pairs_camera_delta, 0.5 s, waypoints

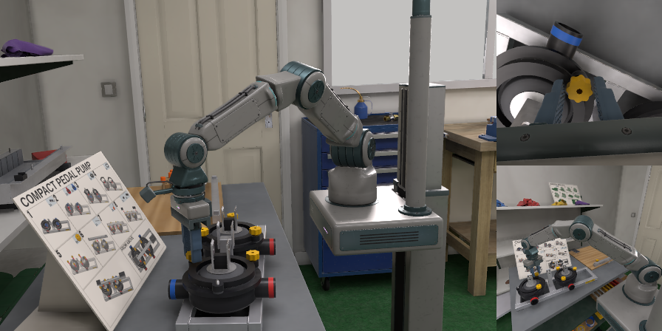R -119 187 1108, 4 97 22, -46 -18 87, 33. Base. Camera 1399, -4 -97 -22

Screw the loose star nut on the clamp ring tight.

position x=+0 y=+0 z=+1 rotation rx=-2.8 ry=-63.2 rz=-13.9 | base forward=+0 left=+0 turn_left=+0.0
